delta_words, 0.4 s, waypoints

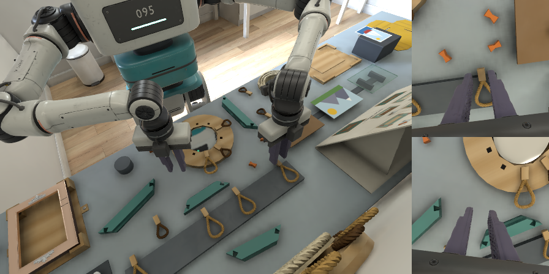R -146 533 305, 0 100 0, 100 0 -2, 27. L 152 570 340, 3 100 -6, 85 0 53, 27. Base. Camera 1420, -9 79 60, 99 11 0

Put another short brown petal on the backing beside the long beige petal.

R left 51 down 11 near 110 tipaway 4 ccw 28 tipleft 1 L right 0 B500500500
